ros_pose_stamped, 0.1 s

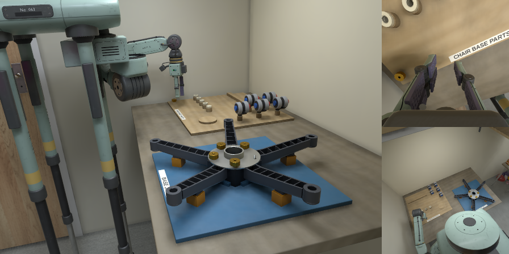R 461 274 94, 0 -1 -100, -45 -89 0, 33. Base. Camera 181 -1066 419, 23 91 -35, 96 -26 -6
pose: {position: {x: 0.4609, y: 0.2743, z: 0.0936}, orientation: {x: 0.973, y: -0.232, z: 0.002, w: 0.002}}
gripper: {position: 0.0330}
base: {forward: 0.0000, left: 0.0000, turn_left: 0.000}

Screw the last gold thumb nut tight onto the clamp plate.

pose: {position: {x: 0.4609, y: 0.3405, z: 0.0828}, orientation: {x: 0.985, y: -0.172, z: -0.003, w: -0.003}}
base: {forward: 0.0001, left: 0.0001, turn_left: 0.000}
